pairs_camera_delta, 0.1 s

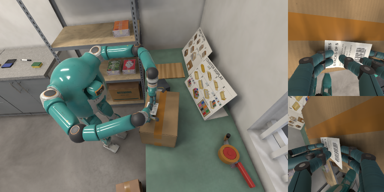R 40 107 939, 29 -4 96, -20 98 10, 20, tips 0 -20 145, 12 17 146, -12 17 146. L 57 53 995, 4 80 60, -20 59 -78, 12, tips 0 15 145, 12 -13 146, -12 -14 146. Base. Camera 1015, -9 -63 -78

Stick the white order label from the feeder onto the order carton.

R: position x=+0 y=+1 z=-1 rotation rx=-0.1 ry=+0.0 rz=+0.0 grip=+35 thumb thumb_x=+0 thumb_y=-14 thumb_z=+1 index index_x=+0 index_y=+15 index_z=+1 middle middle_x=+0 middle_y=+28 middle_z=-2 | L: position x=+0 y=+1 z=+2 rotation rx=+0.0 ry=-0.1 rz=+0.1 grip=+2 thumb thumb_x=+0 thumb_y=+0 thumb_z=+0 index index_x=+0 index_y=-1 index_z=+0 middle middle_x=+0 middle_y=-2 middle_z=+1 | base forward=+0 left=+0 turn_left=+0.0
